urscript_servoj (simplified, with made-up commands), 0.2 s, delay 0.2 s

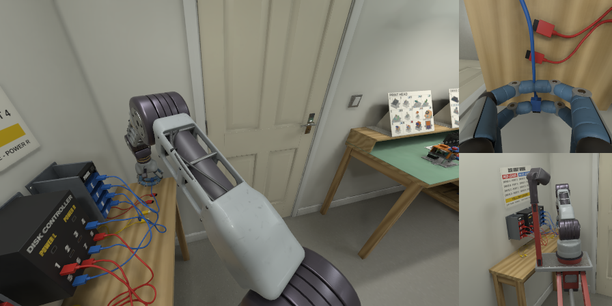R joints -2 58 67 -3 50 -65, 1013 19 859, 9 -4 -100, 35 94 0, 0, tips 18 -6 130, 18 5 129, -18 15 131, -18 -13 129. Torso joints 419. Base. Camera 277 132 1414, 65 -56 -51, -65 -76 0
servoj([-0.0390, 1.0099, 1.1661, -0.0517, 0.8746, -1.1412])
rq_move(255)
set_thumb([0.018, -0.006, 0.130])
set_index([0.018, 0.005, 0.129])
set_middle([-0.018, 0.015, 0.131])
set_ring([-0.018, -0.013, 0.129])
set_torso([0.419])
set_base([0.000, 0.000, 0.0000])

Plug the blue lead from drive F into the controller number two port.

servoj([-0.0039, 0.8054, 1.3798, -0.0170, 0.8635, -1.3968])
set_thumb([0.018, 0.010, 0.118])
set_index([0.018, -0.019, 0.110])
set_middle([-0.018, -0.013, 0.111])
set_ring([-0.018, 0.012, 0.112])
